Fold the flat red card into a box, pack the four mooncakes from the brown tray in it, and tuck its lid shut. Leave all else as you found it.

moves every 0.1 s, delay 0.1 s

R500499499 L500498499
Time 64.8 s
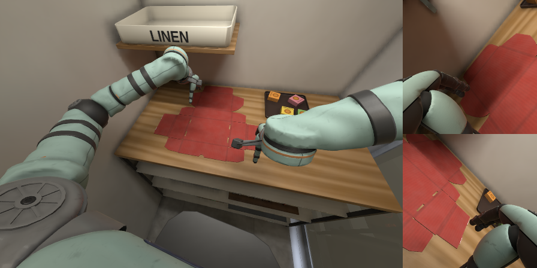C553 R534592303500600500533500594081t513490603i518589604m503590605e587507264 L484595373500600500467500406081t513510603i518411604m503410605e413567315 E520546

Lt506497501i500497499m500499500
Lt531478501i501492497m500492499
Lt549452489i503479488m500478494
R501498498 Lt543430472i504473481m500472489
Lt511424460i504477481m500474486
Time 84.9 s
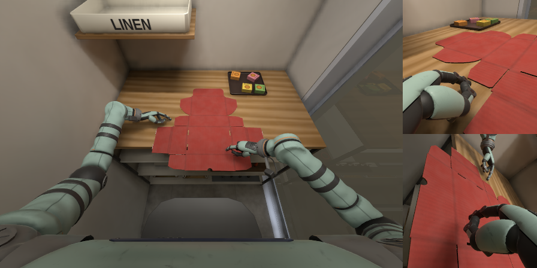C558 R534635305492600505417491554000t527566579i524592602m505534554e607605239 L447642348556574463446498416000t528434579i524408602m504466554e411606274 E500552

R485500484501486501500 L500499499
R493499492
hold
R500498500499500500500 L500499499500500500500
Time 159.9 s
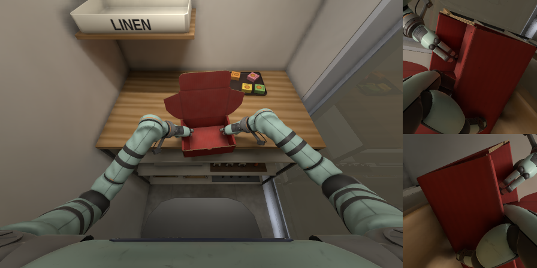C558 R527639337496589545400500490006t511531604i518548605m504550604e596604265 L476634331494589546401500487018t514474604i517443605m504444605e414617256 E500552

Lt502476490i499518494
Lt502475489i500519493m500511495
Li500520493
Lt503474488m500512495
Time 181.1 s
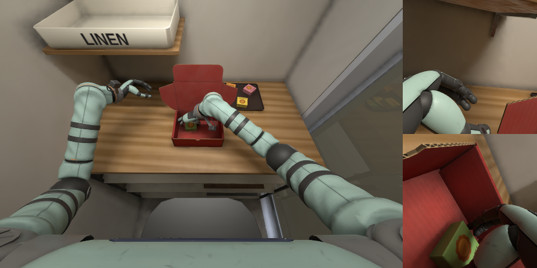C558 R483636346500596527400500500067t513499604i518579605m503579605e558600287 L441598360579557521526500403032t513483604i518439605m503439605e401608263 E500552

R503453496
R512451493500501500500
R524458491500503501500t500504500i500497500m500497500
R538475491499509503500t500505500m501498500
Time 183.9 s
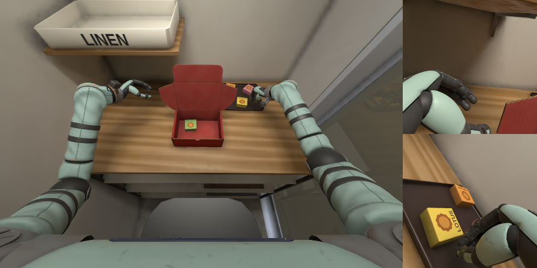C558 R563630381494598517466482592000t513533604i518545605m504547605e586597281 L441598360579557521526500403032t513483604i518439605m503439605e401608263 E500552

R499498500
R499498499
hold
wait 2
R501507499
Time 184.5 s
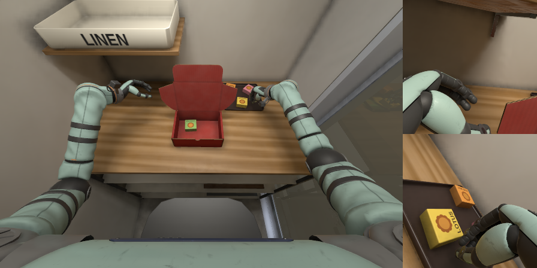C558 R563630381494598517466482592002t513532604i518546605m504547605e586597281 L441598360579557521526500403032t513483604i518439605m503439605e401608263 E500552

R503514499
R504516499
R503516498
R502510492
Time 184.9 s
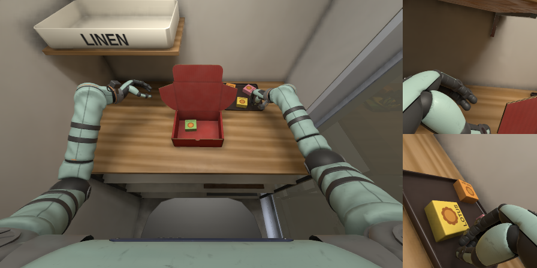C558 R564635382494598517466482592002t513532605i518546605m504547605e585597281 L441598360579557521526500403032t513483604i518439605m503439605e401608263 E500552

R501502486
R500498480
R500498475
R500498473
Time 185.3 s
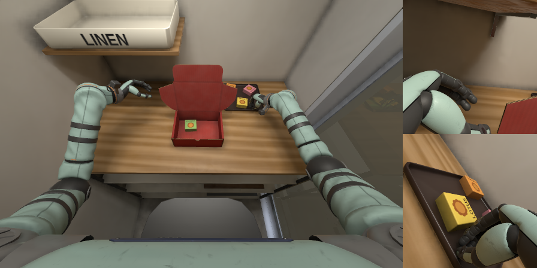C558 R565638376495598517466482592002t513533604i518546605m504547605e587601276 L441598360579557521525500403032t513483604i518439605m503439605e401608263 E500552

R500499473
R500499474
R500499474t499498500
R500499474
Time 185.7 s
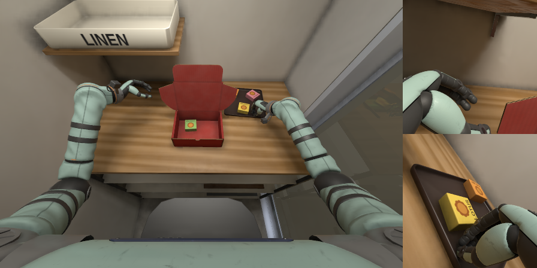C558 R565638365495598517466482592001t513533604i518546605m504547605e592605266 L441598360579557521525500403032t513483604i518439605m503439605e401608263 E500552

R500499473
R500499473
R500499474t500497501e504506479
R500499474e503506479
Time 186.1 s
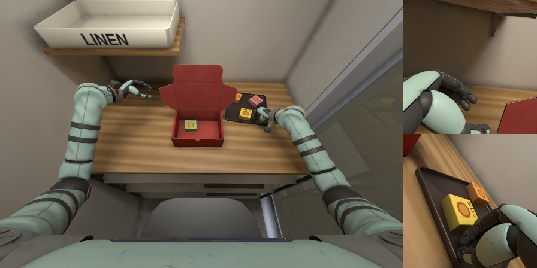C558 R565638354495598517466482592002t512533604i518546605m504547605e596608255 L441598360579557521525500403032t513483604i518439605m503439605e401608263 E500552

R500499474
R501499473t501498501
R500498476
R500494488
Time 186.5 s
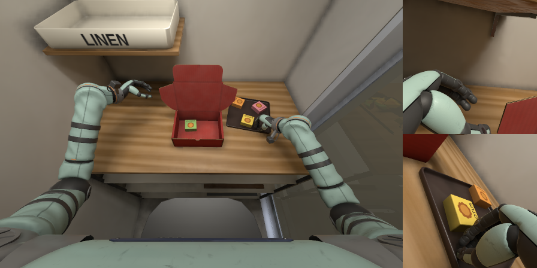C558 R565638342495598517466482592003t512531604i518546605m504547605e599610245 L441598360579557521525500403032t513483604i518439605m503439605e401608263 E500552

R500487500
R500477503t500501500
R500471501
R499479499
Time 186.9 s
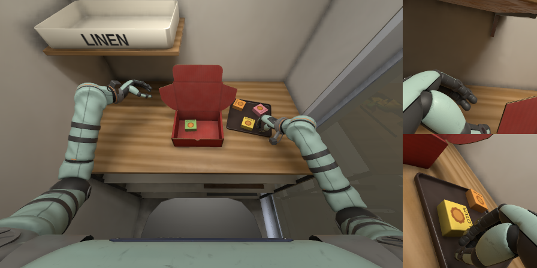C558 R565633340495598517466482592004t513530605i518546605m504547605e601609245 L441598360579557521526500403032t513483604i518439605m503439605e401608263 E500552

hold
hold
hold
R498498501500496498500t500498500i500503501m500502500
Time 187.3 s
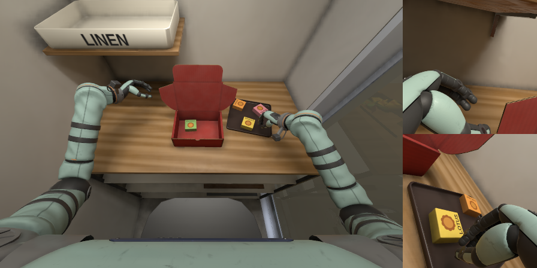C558 R565628340495598517466482592003t513532605i518546605m504547605e602607246 L441598360579557521526500403032t513483604i518439605m503439605e401608263 E500552

R495497503501491496500
R494497504501490496500t500494499i500507500m500507500
R495497503501490496500t500498500i500501500m500502500
R495496503501490496500t500494500i500506500m500506500
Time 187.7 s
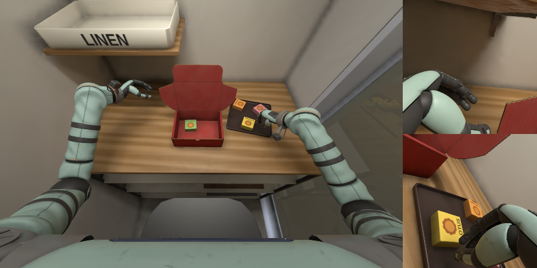C558 R563627342497599517456484588008t513529605i518550606m504550605e603606249 L441598360579557521526500403032t513483604i518439605m503439605e401608263 E500552

R494496503501490496500t500498500i500502500m500502500e499496511
R494497503501490496500t500493500i500507500m500507500
R494497503501490496500t500499500i500501500m500501500
R495497503501490496500t500494500i500506500m500505500
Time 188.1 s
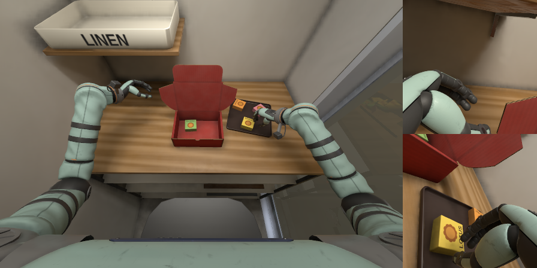C558 R561627343501598518442486580017t513525605i518554606m504555605e604604253 L441598360579557521526500403032t513483604i518439605m503439605e401608263 E500552

R495497503501490495500t500498500i500501500m500501500
R495497503500490495500t500493500i500507500m500507500
R494496503500490496500t500499500i500501500m500501500
R494497503501490496500t500494500i500506500m500506500
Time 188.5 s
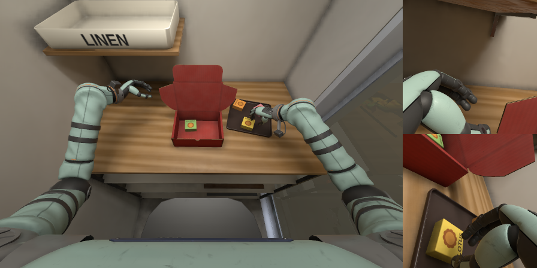C558 R559626345505598519429490570026t512520605i518559606m504559605e604601257 L441598360579557521526500403032t513483604i518439605m503439605e401608263 E500552

R494497503501490496500t500499500i500501500m500501500
R495496503501490496500t500493500i500506500m500506500
R495497503501490496500t500499500i500501500m500501500
R494497503501490496500t500494500i500506500m500506500
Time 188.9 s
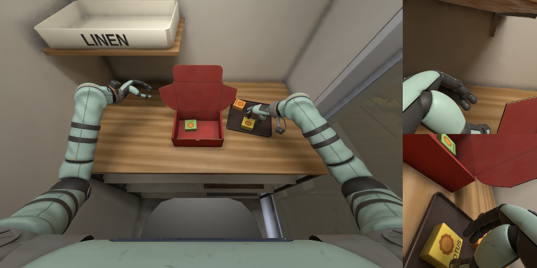C558 R556625347508597522419494558035t512516605i518563606m503563605e604598262 L441598360579557521526500403032t513483604i518439605m503439605e401608263 E500552

R494497503501490496500t500499500i500501500m500501500
R494497503501490496500t500493500i500506500m500506500
R495497503501491496500t500489500i500510500m500510500
Rt501484500i500515500m500515500
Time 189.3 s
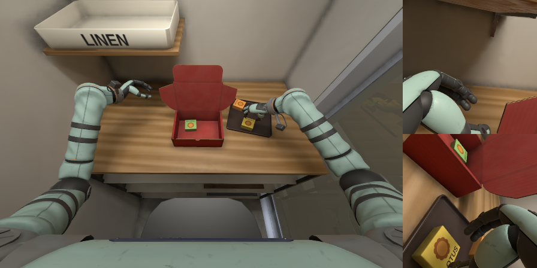C558 R554625349511596524411498545043t512512605i518567606m503567605e603596266 L441598360579557521526500403032t513483604i518439605m503439605e401608263 E500552

R499498499500498499500
hold
hold
hold
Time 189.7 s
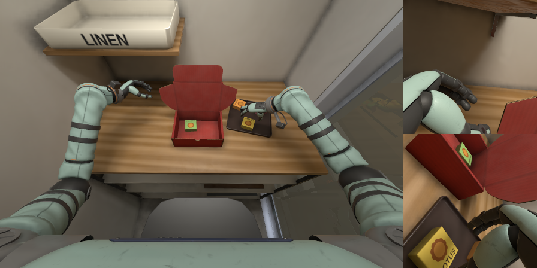C558 R553624349512596525408501540073t513496605i518582606m503582605e603595268 L441598360579557521526500403032t513483604i518439605m503439605e401608263 E500552

Rm500501500
R500504499
R500515500e493510497
R500522500e491513495
R500523499e491512495
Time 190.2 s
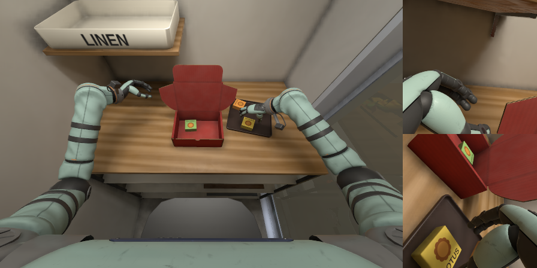C558 R553628350512596525408501540074t513496605i518582606m503583606e602597267 L441598360579557521526500403032t513483604i518439605m503439605e401608263 E500552

R500518499
R500508499
hold
hold
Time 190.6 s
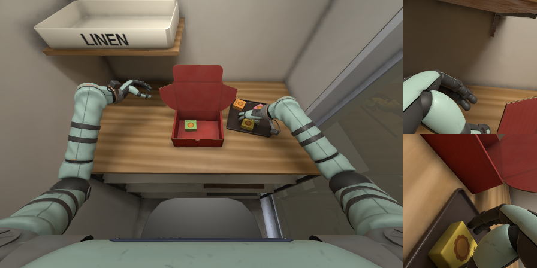C558 R553636350512596525408500540074t513496605i518582606m503583606e599601265 L441598360579557521526500403032t513483604i518439605m503439605e401608263 E500552

Rt500504500i500497500m500496500
hold
Ri500497500m500496500
Rt499503500i500497500m500495500
Rt499503500m500495500
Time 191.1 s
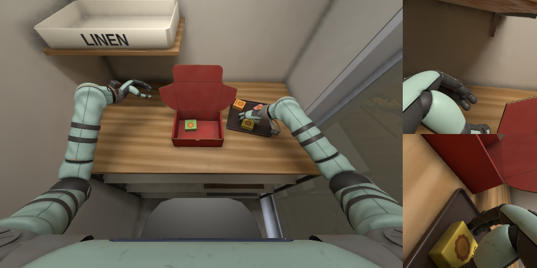C558 R553636350512596525408501540067t513500605i518579606m503579605e599601265 L441598360579557521526500403032t513483604i518439605m503439605e401608263 E500552

Rt500503500i500497500m500495500
Rt500503500i500497500m500495500
Rt500503500m500495500
Rt500503500i500497500m500495500
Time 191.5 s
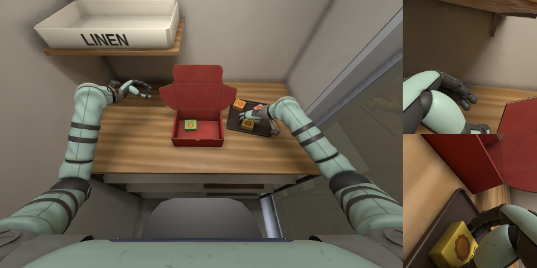C558 R553636350512596525408501540059t513503605i518576606m503573606e599601265 L441598360579557521526500403032t513483604i518439605m503439605e401608263 E500552

Rt500503500m500495500
Rt500498500i500497500m500500499
Ri500497500m500501500
hold
